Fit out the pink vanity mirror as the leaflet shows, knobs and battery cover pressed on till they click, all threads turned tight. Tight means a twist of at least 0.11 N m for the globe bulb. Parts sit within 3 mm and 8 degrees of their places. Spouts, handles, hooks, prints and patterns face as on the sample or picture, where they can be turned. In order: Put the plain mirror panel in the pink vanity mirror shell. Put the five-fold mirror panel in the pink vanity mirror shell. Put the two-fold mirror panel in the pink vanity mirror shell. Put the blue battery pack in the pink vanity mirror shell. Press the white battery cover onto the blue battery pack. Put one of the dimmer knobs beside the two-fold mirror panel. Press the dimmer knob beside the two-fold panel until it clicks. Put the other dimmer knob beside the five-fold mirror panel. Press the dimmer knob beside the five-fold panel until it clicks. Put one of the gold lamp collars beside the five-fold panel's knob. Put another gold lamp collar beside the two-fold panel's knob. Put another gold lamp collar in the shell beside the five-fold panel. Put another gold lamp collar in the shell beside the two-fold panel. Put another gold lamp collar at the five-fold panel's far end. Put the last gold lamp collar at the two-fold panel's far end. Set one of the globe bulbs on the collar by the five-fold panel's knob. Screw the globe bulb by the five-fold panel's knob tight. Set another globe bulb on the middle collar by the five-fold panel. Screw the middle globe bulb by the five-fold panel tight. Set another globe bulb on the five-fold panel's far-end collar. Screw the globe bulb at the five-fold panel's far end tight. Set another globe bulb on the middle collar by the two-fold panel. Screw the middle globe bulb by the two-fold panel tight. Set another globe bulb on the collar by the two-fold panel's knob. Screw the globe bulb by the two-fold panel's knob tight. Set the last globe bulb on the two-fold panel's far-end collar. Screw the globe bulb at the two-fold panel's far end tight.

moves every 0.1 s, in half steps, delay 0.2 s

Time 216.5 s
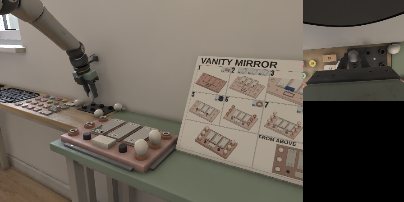C518 R428573504516595527585500448034e397475409

R577496414
R579500412
R579500412
R577500410
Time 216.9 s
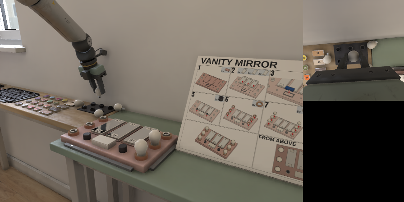C518 R443568487516595527585500448034e406465398

R579498410
R577500412
R577500412
R579500410
